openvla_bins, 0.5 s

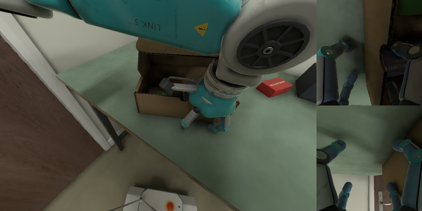R 111 -136 412, -66 45 60, -60 16 -78, 100, tips 0 -56 123, 57 0 123, 0 57 123, -56 0 123. L 105 22 296, 3 45 89, -60 -70 38, 75, tips 0 48 123, 40 0 123, 0 -40 123, -44 0 123. Base. Head 8 48. Camera 1060, 0 -67 -74

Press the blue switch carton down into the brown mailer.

128 128 128 128 128 128 204 128 128 128 128 128 128 128 128 128 128 128 128 129 121 133 128 128 128 156 128 127 128 127 128 128 128 129 128 128 128 128 128 128 128 128 128
